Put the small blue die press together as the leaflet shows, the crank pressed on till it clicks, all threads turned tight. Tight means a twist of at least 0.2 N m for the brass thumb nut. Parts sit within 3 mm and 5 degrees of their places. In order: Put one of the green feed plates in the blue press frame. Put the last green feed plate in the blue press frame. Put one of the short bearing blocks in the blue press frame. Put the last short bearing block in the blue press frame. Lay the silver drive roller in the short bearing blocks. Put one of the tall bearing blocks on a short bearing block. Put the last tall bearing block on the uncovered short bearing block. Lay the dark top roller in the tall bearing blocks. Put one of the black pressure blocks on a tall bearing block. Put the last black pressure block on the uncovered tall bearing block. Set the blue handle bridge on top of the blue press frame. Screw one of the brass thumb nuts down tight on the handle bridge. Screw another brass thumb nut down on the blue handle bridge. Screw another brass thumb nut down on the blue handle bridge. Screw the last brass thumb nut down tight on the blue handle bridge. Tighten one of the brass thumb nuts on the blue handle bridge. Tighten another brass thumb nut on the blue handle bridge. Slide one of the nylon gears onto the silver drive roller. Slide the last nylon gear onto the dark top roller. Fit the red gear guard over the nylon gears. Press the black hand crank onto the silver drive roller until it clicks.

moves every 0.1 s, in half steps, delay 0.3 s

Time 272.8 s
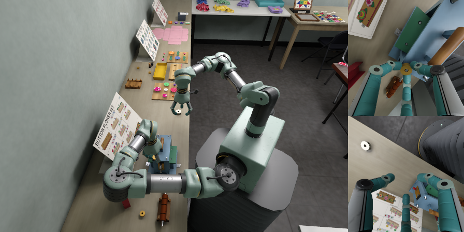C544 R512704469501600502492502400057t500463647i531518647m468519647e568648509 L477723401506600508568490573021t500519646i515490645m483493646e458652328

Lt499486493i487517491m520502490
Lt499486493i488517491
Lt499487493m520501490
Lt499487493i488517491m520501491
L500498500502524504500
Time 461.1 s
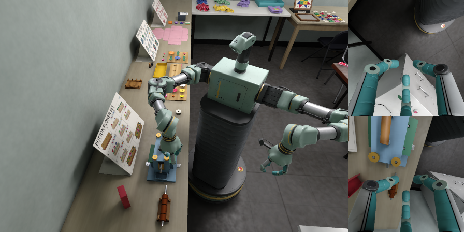C544 R499708391507600503595494470036t500474647i523513647m478512646e480655459 L609704373491600501521501598036t500526647i522487646m477487647e684648389

R481526526502424504500
R483524525502428504500
R485522521502436504500
R490520518500452503500
R494518510502470501500
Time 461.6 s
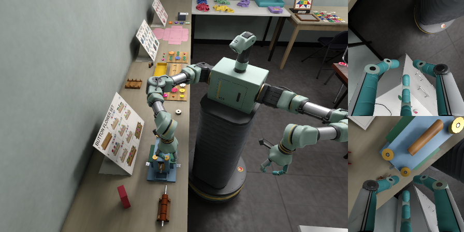C544 R494715397500600508594497534036t500474647i523513647m478512646e477655462 L609704373491600501521501598036t500526647i522487646m477487647e684648389

R496520507503486503500
R499520504506496502500
R500518503507500504500
R502512501
R500506503503500503500
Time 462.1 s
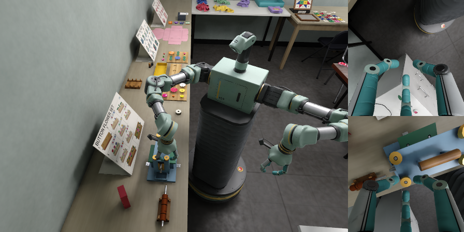C544 R492720399496599510580498560036t500474647i523513647m478512646e477656462 L609704373491600501521501598036t500526647i522487646m477487647e684648389

hold
hold
hold
hold
Rt500506500i496498500m504498500
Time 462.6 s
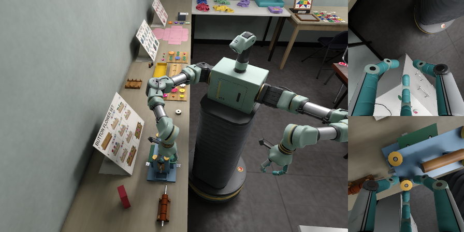C544 R492722399494599513580497560036t500474647i523513647m478512646e478657460 L609704373491600501520501598036t500526647i522487646m477487647e684648389

hold
Rt500506500i496498500
Rt500506500i496497500m504498500
Rt500506500i496497500m504498500
Rt500501499i496497500m504498500
Rt500503499i499499500m501499500
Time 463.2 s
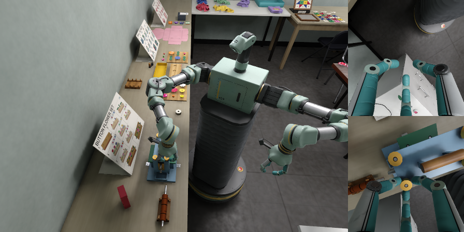C544 R492722399494599513580497560026t500480647i519511647m481511646e478657460 L609704373491600501521501598036t500526647i522487646m477487647e684648389

Rt500508496i493496496m507496496
Rt500513495i486493493m513493493
Rt500516492i483490490m517490490
hold
Rm516491491
R502498504500502500500t500514493
hold
R502498504499516502500
R500498506495542503500
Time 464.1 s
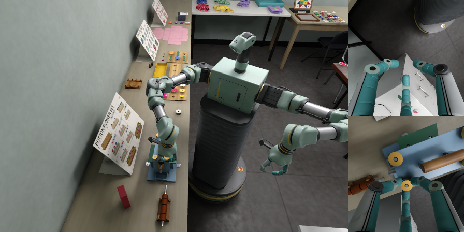C544 R492722399494599513580497559020t500483646i516510646m484509646e478657460 L609704373491600501521501598036t500526647i522487646m477487647e684648389

R500498506490566505500
R500498506489580504500
R500498506492570503500i482492490m513490492
R499498507496544502500i480494490m511489493
R502498507i479496490m509487493
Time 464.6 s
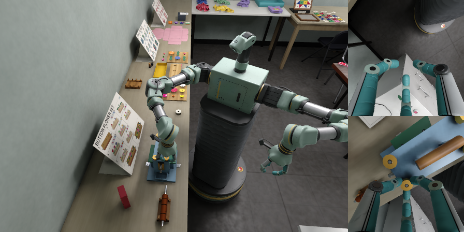C544 R492722399495599510595502531020t500483647i519507646m487510645e476658462 L609704373491600501521501598036t500526647i522487646m477487647e684648389

hold
Ri481499492m511485492
hold
Ri481500492m510484492
hold
R503498503497524503500
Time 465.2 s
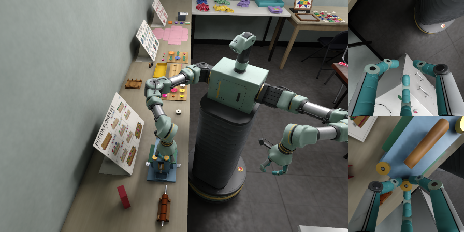C544 R491723400496600509599503512019t500483647i517505645m486512645e475660463 L609704373491600501521501598036t500526647i522487646m477487647e684648389

R503498503498564506500i480501492m510483492e501520496
R502498501496578507500
R502498501496556505500i480503492m509481491
R502498501499526502500t501515493i479505492m508480491
hold
hold
